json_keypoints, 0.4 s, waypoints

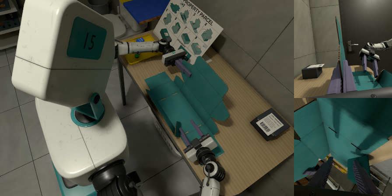R 454 -112 60, 27 85 -46, -87 1 -50, 55. L 587 87 168, 0 -99 11, -100 0 4, 3. Base. Camera 73 -311 891, 30 44 -85, 87 -49 5
{"right": {"points": [421.6, -213.9, 114.4, 486.3, -112.4, 78.4, 421.8, -111.9, 41.0]}, "left": {"points": [587.4, 205.9, 154.9, 576.2, 86.6, 168.1, 598.8, 86.5, 167.1]}, "base": [0.0, 0.0, 0.000]}

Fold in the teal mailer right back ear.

{"right": {"points": [449.3, -279.2, 127.6, 514.2, -178.0, 91.2, 449.8, -177.7, 53.6]}, "left": {"points": [588.1, 206.0, 155.2, 578.6, 86.6, 168.1, 598.8, 86.7, 167.2]}, "base": [0.1, 0.0, 0.000]}
